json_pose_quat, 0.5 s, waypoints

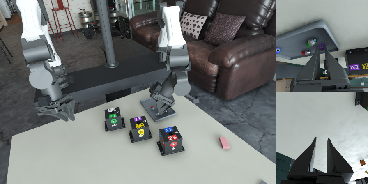R 417 -276 103, 32 0 -95, 49 86 17, 24. L 450 76 19, -19 -55 -81, 95 -32 0, 11. Camera 982 -199 522, -79 27 -55, 37 92 -8
{"right": {"position": [0.417, -0.276, 0.103], "rotation": [0.157, 0.265, 0.950, 0.044], "gripper": 0.024}, "left": {"position": [0.450, 0.076, 0.019], "rotation": [0.179, 0.772, 0.557, -0.250], "gripper": 0.011}}

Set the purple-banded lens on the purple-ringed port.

{"left": {"position": [0.448, 0.059, 0.046], "rotation": [0.162, 0.629, 0.736, -0.190], "gripper": 0.001}}
